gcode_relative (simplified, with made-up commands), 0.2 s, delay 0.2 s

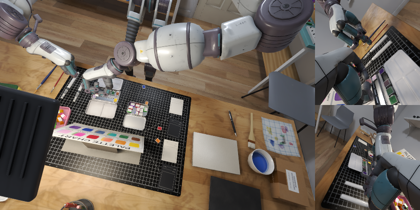R 583 -185 65, 4 19 -98, 17 97 20, 0, tips 30 54 100, 26 60 154, 8 54 93. L 637 -60 42, 40 -1 -92, -16 98 -8, 1, tips 24 -42 133, 27 -70 136, 9 -56 78. Base. Camera 948 177 654, -49 5 -87, -21 96 17

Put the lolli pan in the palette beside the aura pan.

T2 G91 G1 X-0.4 Y2.5 Z-13.1 A0.6 B0.3 C0.0 S0.0
